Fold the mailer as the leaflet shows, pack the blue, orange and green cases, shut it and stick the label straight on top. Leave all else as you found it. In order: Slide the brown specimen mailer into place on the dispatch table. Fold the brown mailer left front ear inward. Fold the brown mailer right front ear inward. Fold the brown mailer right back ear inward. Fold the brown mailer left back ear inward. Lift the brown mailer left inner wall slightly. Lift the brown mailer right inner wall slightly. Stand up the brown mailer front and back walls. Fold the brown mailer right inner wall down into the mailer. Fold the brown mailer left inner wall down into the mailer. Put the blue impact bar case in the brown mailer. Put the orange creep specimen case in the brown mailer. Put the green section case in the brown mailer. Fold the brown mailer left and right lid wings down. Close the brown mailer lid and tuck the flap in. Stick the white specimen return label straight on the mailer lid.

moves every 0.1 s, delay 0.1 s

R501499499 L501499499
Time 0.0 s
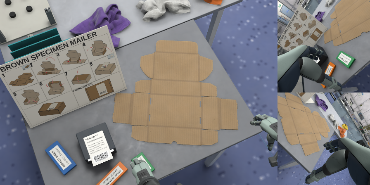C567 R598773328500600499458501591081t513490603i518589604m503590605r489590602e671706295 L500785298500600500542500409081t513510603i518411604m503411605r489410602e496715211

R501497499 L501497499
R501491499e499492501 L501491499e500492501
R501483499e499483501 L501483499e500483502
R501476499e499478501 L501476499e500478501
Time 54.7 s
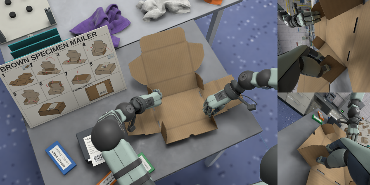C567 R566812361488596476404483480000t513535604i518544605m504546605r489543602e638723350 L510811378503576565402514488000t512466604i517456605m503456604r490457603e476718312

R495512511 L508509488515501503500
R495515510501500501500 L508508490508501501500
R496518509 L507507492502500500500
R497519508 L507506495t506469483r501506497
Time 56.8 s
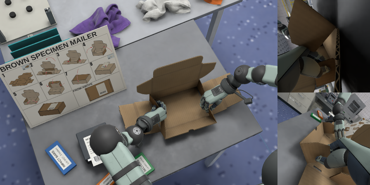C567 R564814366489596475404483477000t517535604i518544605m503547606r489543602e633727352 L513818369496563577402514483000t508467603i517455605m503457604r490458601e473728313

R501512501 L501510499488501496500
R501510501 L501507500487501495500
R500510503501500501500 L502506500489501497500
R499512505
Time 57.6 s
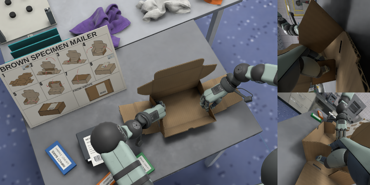C567 R564814368489596474404483476000t517536603i518545605m503547606r488544603e632728353 L513818369498576566404516478000t507466603i517455606m503457604r490458602e475723313

R497519508
R497520506
R498520505 L503508499498502499500
Lt508470483m501508496
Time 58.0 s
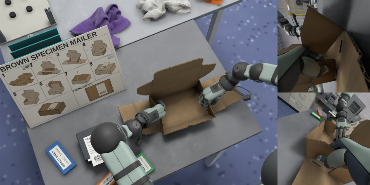C567 R564816370489596474405482476000t518536603i518545605m503547606r489542602e630730353 L513818369498576565404516478000t508466603i517455606m503457604r490458601e475723313

hold
hold
R498514501501501500500t500529483i498481490m502490494
R499507498501499500500t499515493i499490496m501495497r500499500 L503508499496502498500
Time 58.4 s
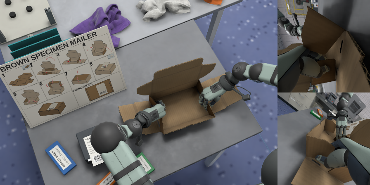C567 R564817371489596474405482476000t518537603i518546606m502546606r489540601e630731353 L513818369498577564404516477000t508466603i517455606m504457604r490458601e475723313

R500500495502497500500t500499500i501500500m499500500r500501500 L503507499493502497500
R502496491503497501500i500501500m499500500 L503507499492502497500
R503493488504498502500 L503507499491501497500
R504494489507499503500t500500499i499501500m500501500r500501500e514491496 L502506499491501497500
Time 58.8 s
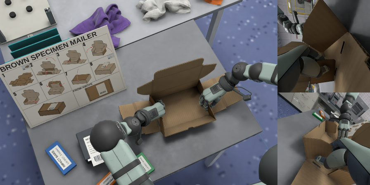C567 R564815368490597476406483472000t519535603i519548606m502547606r489541601e631728353 L513818369500581558405518476000t507465603i517455606m504456604r490458602e475721312

R504496491508500504500t500499500i500501500m500502500r500502500 L503507499491501497500
R503498495505500503500t499496499i500505499m500506499r500506500 L502507499
Rt496489500i500508499m500508499r500513501
Rt495488501i499508500m501508499
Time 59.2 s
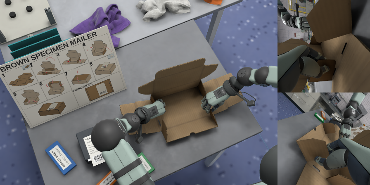C567 R565814366486598484406482470006t518532603i518550605m502551606r489545601e636724351 L513818369502585552405519474000t507465603i517455606m504456604r489457602e476720313

Rt496496501i499501500m501501500r500506501
hold
Rt499503501i500497500
hold
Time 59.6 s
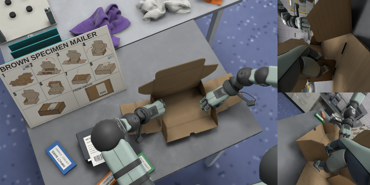C567 R565814366486598484406482470016t514525604i517553605m503554606r489553602e636724351 L513818369502585552405519474000t507465603i517455606m504456604r489457602e476720313

R500500498501500500500t499501500
R502496495504500501500
R503492491507500502500 Lt508472485m500509495
R504489489509500503500
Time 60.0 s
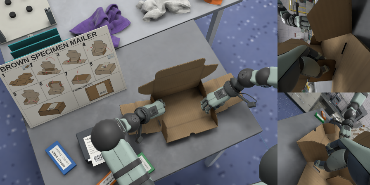C567 R566812364485598490407482469014t513526604i518553605m503553606r489553602e639721350 L513818369503585552405519474000t507465603i517455606m503456604r489457602e476720313

R504490490508500503500
R503494494505500502500
hold
hold
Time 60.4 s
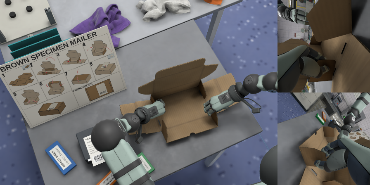C567 R567809362482598498407482468014t513526604i518553605m503553606r489553602e642718348 L513818369502585552405519474000t507465602i517455606m501456604r489457602e476720313

hold
R501500499503501501500
R502499499507502502500t500501500i500498500m500498500r500498500
R502499500506502502500t500505500i500495500m500494500r500495500
R501500500i500495500r500494500
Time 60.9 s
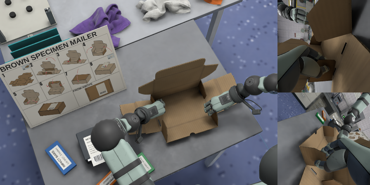C567 R567809361480598503407482468014t513526604i518552605m503553606r489552602e644718347 L513818369503585552405519474000t507465602i517455606m501456604r489457602e476720313

Rt500505500i500494500m500494500r500494500
Rt500505500i500494500m500494500r500494500
Rt500505500i500494500m500494500r500495500
Rt500505498i500496498m500498498
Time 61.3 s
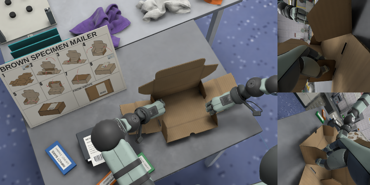C567 R567809362480598505407482468002t513531605i518546606m503546606r489546603e645718347 L513818369502585552405519474000t507465602i517455606m501456604r489457602e476720313

Rt502518492i499490495m500496497r501496498
R499501501498500499500t504530483i498485491m501493495r501494497
R497502506490501497500t504532481i498484491m501492495
R494503511481502494500t504532482i498483491m501491495
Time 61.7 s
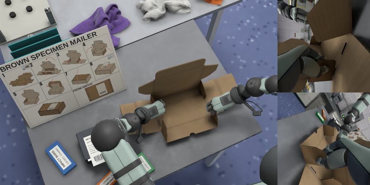C567 R567809362480598504407482469000t513533604i518543605m503544605r489544602e644718347 L513818369502585552405519474000t507465602i517455606m501456604r489457602e476720313

R493505514479502494500t504531482
R493507514483501495500
R494509513490500497500r502493497
R494510512
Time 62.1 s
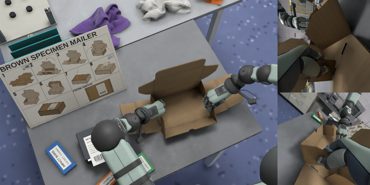C567 R565811367488596476405482475000t513534604i518543605m504544605r489545603e634724352 L513818369502585552405519474000t507465603i517455606m501456604r489457602e476720313

R494512511t504530483r502491496 Lt508472486i499522489m503510495r501506497
R494513510
R495513510
R495513508 Lt508472485i499521489m499509496
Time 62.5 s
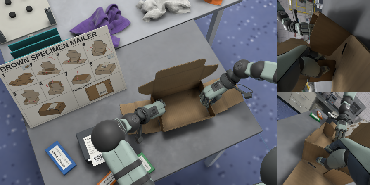C567 R564813371489596474405482475000t514534604i518543605m505545606r489546604e631728353 L513818369502585552405519474000t507465603i517455606m505456604r489457602e476720313

R496511506
R497509504t502530483m500488493
hold
R498504501
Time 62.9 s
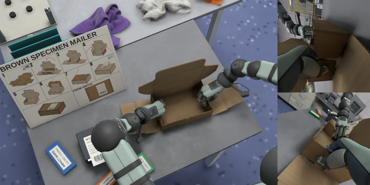C567 R562817373489596474405482475000t514534603i518543605m505545606r490541602e629731354 L513818369502585552405519474000t507466603i517455606m503456604r489457602e476720313

Rt502529483m497487492r500499500
hold
Lm502509495
L502507498504501502500
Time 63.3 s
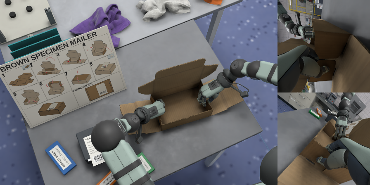C567 R562817373489596474405482475000t513535603i518543605m502546606r491537600e629731354 L513818369502585552405519474000t507466603i517455606m503456604r489457602e476720313

L502508497510501505500
R499503501 L502508497513500506500
L502508497513500506500
L502508496514500506500
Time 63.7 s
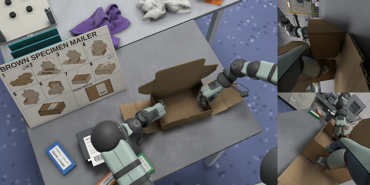C567 R562817373489596474405482475000t513535603i518543605m501546606r490536600e629731354 L513818369497577564405517475000t508466603i517456606m506456604r489457602e475722313

Rt504529484i498484492r500499500 L502508497513500506500e493521499
L502507497508501504500e495516499
hold
hold
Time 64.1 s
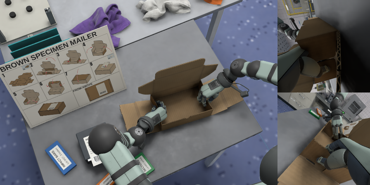C567 R562817373489596474405482475000t513534603i519543605m501546606r490536600e629731354 L513818369491565576404515476000t508466603i518456605m506456605r489457602e473727312

hold
R499502501t501515494i498492497m502492496 Li498519489r502507496
R499501500500500500500t499500500i500499500m500499500
R499500500t500499500i500501500m500501500r500501500
hold
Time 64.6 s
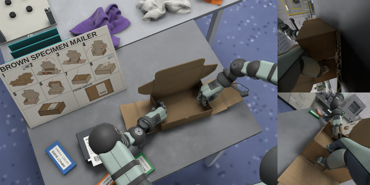C567 R562817374489596474405482475000t513533604i518543605m501546607r490535600e629731354 L513818369491565575404514476000t508466603i518456605m506456605r490457602e473727312

R500501500501500501500t500500499i500501499m500501499r500502500
Ri500501499m500501499r500503500
Rt500496500i501505500m499505500r500506501 Li498519491m498510494r500506497
Rt500494500i500508500m501508499r499509501
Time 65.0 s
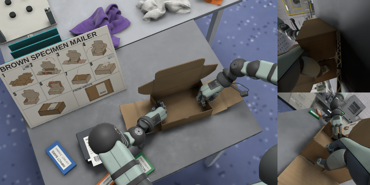C567 R562817374488596474405481475002t513531604i519545604m501548606r491537600e629732354 L513818369491565575404514476000t509466603i518456605m506456605r490457602e473727312

Rt500494501i499507501m502505499r499512502
Rt500497501i499504501m503502500r499511502 Lr501507496
Ri499501501m502499500
R500499499t500498500i499502500m501501500r500507501
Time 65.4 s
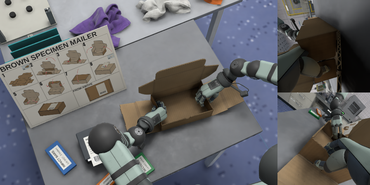C567 R562817374488596474405481475015t513526604i518552605m502554605r490549602e629732354 L513818369491565575404514476000t508466603i517456605m507456605r489457602e473727312

R500496499t500497500i499502500
R500489499 Lt506471484i499518490m497511493r501508496
R501474500t500499500
R503460501499501500500i500501500
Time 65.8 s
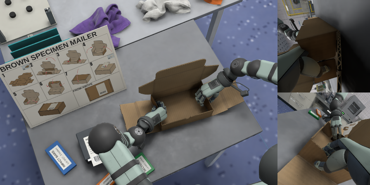C567 R562814374488596474405481475019t513523605i517554605m503555605r490555603e630728353 L513818369491565575404514477000t508466603i517456605m506456605r489457602e473727312

R512458504498506501500
R523465507497511502500 Lm499510494r502509495
R536480511496518504500
R544493514494523506500
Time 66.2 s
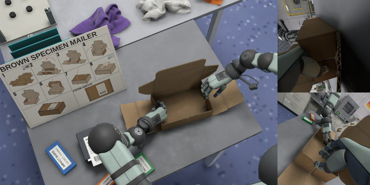C567 R569797376483595473403479486019t513523604i517555605m503555605r490556603e643720348 L513818369492566575404514477000t508466603i517456605m505456605r489457602e473727312

R548499514493526507500e552516479
R548501514493527506500e549519476
R546502514494526506500e541516475
R543506514494526506500e534518476
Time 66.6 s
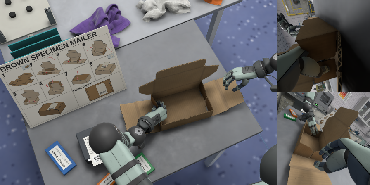C567 R586797382466590474407471521019t513523604i517555605m503555605r490556603e660725340 L513818369492566575404514477000t508466603i517456605m506456605r489457602e473727312

R537516515493526506500 Li499518491m499511493r503510495
R529525515494524506500
R516518510497515504500 Lm500510494r502509495
Lm502506497r500507496
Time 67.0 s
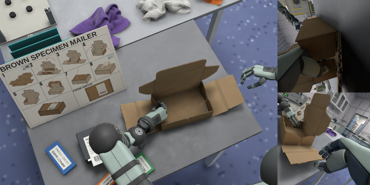C567 R602803388449584482424467557019t513523604i517555605m503555605r490556603e672733331 L513818369492566575404514477000t508466603i517456605m501457604r491457602e473727312

Li498517491m502507496
R498499499500500499500 Lm499511493
Lt506472485m500510494r501508495
hold
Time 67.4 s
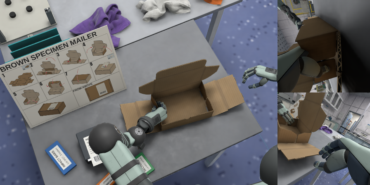C567 R603805389448584483428467561019t513523604i517555605m503555605r490556603e672735331 L513818369492565575404514477000t508466603i519456605m504456605r490456602e473727312

R499500498499501500500 Lt506471485i497516492m502507496
R497507495495507501500
R495516492491514501500
R495520491488518501500 Lm500509495
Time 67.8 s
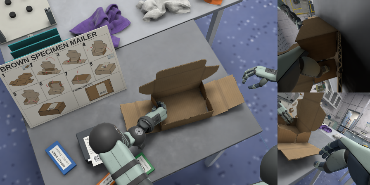C567 R603806389447583483431469565019t513523604i517555605m503555605r490556603e673735330 L513818369492566575404514477000t508466603i519456605m504456605r490456602e473727312

R494520490486519501500 Lt505471485m500510494
R487520491482523501500
R482519492479526501500
R487511495486518501500 Lm498512492
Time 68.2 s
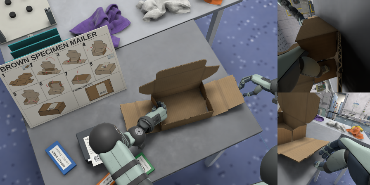C567 R599815385440578482454485587019t513523604i517555605m503555605r490556603e674738329 L513818369491565575404514477000t508466603i519456605m507456604r490456602e473727312

R495503498
R499500499499501500500 L500506498500501501500
L500505499t506471484m501509495
L500503499500501500500m502507496
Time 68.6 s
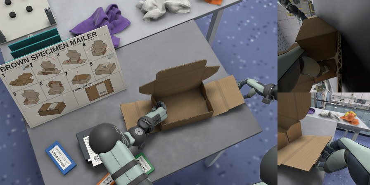C567 R596818384436575482469496595019t513523604i517555605m503555605r490556603e673739330 L513818369492566575404514477000t507466603i519456605m502457604r490456602e473727312

L500502499499501500500
Lm500510494
hold
hold
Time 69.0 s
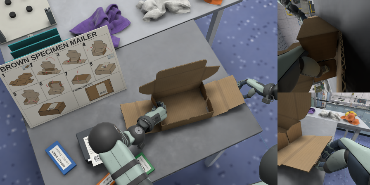C567 R596818384437575482468496595019t513523604i517555605m503555605r490556603e673739330 L513818369492568573404514476000t508466603i519456605m505456604r490456602e473726312

R495484496504494503500t500498500i500502500m500502500r500502500 L500502499499501500500m498513492
R490469492510488506500t500499500 L500502499497501500500
R484465491518483506500t500495500i500505500m500505500r500505500 L501501499497501500500
R480469492526478504500t500499500i500501500m500501500r500501500 L501501500497500499500m501509495
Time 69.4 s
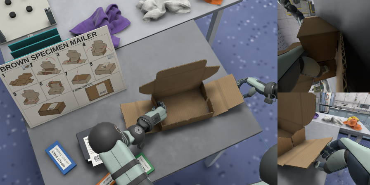C567 R594811383435574481461489591022t513522604i517556605m503556605r490557603e674738329 L513818369492569572404514476000t508466603i519456605m503456604r490456602e474725312

R478476493529475503500t500496500i500504500m500504500r500504500 Lm502507496
R479482494528476502500t500494500i500507500m500506500r500505500
R486490496518484501500i501508500 Lm501509495
Rt500496500i501507500
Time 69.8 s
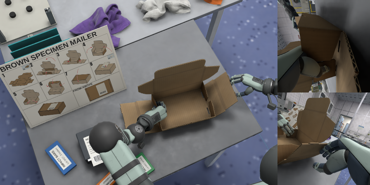C567 R585801380437577489435455562030t513518604i517561605m503561605r490561603e673737331 L513818369492571570404514475000t508466603i519456605m504456604r490456602e474724312

Lm500510494
Lm498512493r501507496
R502499500500500500500t500503500i500499500m500498500r500497500 Lm498512492
R515496500502498499500t500506500i500495500m500495500r500494500
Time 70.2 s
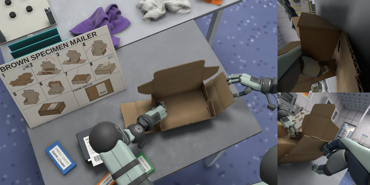C567 R584800380437577490433451556038t513515604i518567605m503564605r489564603e672736331 L513818369492571570404514475000t508466603i519456605m507456604r490456601e474724312

R526491499503495497500m500495500e513497485
R512481492504487493500i500495500m500495500 L501503500m501508495r500506497
R488474486506480489500t500499500m500499500 Lm501507496
R467480485507476487500t500507498i500496499m500498499
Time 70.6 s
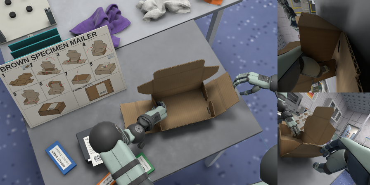C567 R591796379441580488426453547028t513520604i518561605m503559605r490558603e675734327 L513818369492571570404514475000t508466603i519456605m503456604r490456601e474724312

R457493486507475486500t501515496i500493498m500496498 L499504499m500510494r501508496
R454503487506475486500t502519494i500491497m500494498 Lm501509495
R456510488506475487500t501514496i499493498
R463520490507475487500t499489503i500504502m500503502
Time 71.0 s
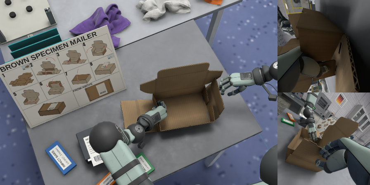C567 R576792373465591479407466512010t513532601i518554604m503555603r490558603e661723339 L513818369493571570404514476000t507466603i519457605m504456604r489455602e474724312

R472527492507477488500m500506503
R484519495504485492500m500507503
R494508497m500506502r500501500
hold
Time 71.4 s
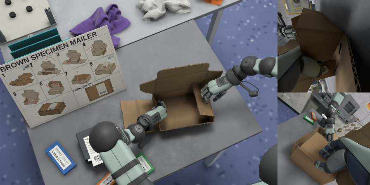C567 R564801370486597479404482479021t512523604i518557605m503556605r490557602e639719349 L513818369493571570404514476000t507466603i519457605m504456604r489455602e474724312

Rr500502500
Rm501505501r500502500
hold
R498502496499508500500t500497500i500503500m501509501r500505500 Lt508471484m500510494r502510495
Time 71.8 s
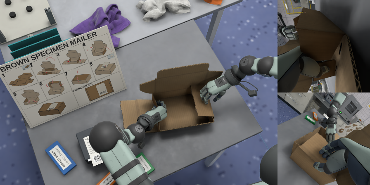C567 R564801370487597479404483478024t512521604i518558605m504557605r490558602e639719350 L513818369492571570404514475000t507466603i519457605m504456604r489455602e474724312

R496502493499519499500t500493500i500507500m500513501r500509500 L500504499
R496501490498529498500t500490500i500510500m500518501r500511500 L500505499m501509495
R497499487497535498500t500489500i500512500m500522500r500514500e527502490 Lm503506497r501508496
R497498485497539498500t500488500i500515499m500525499r500514500 L501505499
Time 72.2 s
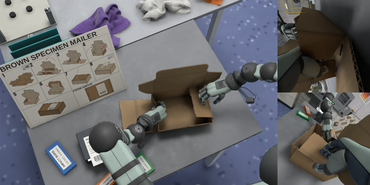C567 R563802368484597482401484502035t512516604i518563605m504563604r490565602e644719347 L513818369492571570404514475000t507466603i518457605m501456604r490456601e474724312

R496499483497541498500t500489500i500514499m500524498
R494498481498542498500i500510499m500519498r500505500 Lm501509495r500507496
R493498480497541497500i500503500m500512499r500501500
R492497482497537498500m500499501
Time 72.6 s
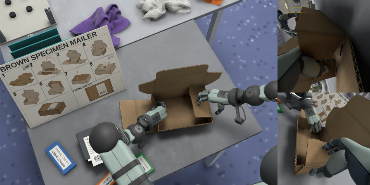C567 R561801362479597489418489556068t512503605i518578605m504588603r490578602e650718345 L513818369492570571404514475000t508466603i519457605m503456604r491456601e474724312

R492497484498532499500i500498501m500488503e454484510
R492497486499528499500m500486503e446486509 Lr501508496
R495501488505521506500i501497501e452498508
R498505489514514514500i501496501m500495500e461515510
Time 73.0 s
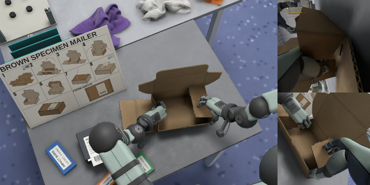C567 R558800355479598496453494588068t512501604i517580605m504582605r490578602e632711348 L513818369492571570404514475000t507466603i519457605m503456604r489456601e474724312

R500509491520508517500e471539513 Lt507471484r502509495
R500510494524503517500t500501500i500499500m500499500r500498500
R500507497519501512500t500505500i500496500m500497500r500495500
R500502499512499508500i500493500m500495500r500494500 Lr501507496
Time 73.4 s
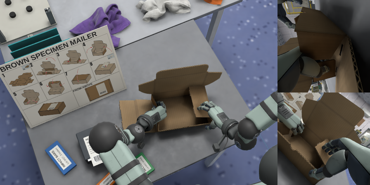C567 R557803354460588525470462587064t512501604i518578606m504578605r490578602e618723353 L513818369492571570404514475000t507466603i519457605m503456604r490456601e474724312

R500500502508497506500t500505500i500491500r500494500
R499500503507496505500t500505500i500496500m500495500r500495500
R499500505507496504500t501500500i500496500m500495500
R499500507506496504500i500496500m500495500
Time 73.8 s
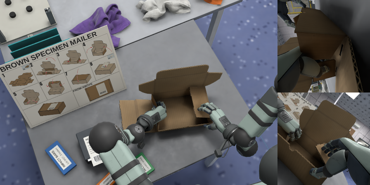C567 R556804354451580536471447580056t512505604i518573606m504573605r490571602e606725353 L513818369492571570404514475000t507466603i519457605m503456604r491456601e474724312

R499500505504497503500t501512500i500495500m500498500r500498500 Lr500506497
Rt501527497i500488499m500495499
Rt502540491i500482497m500492498 L502505499
R500500501t503532493i500484498m500493499
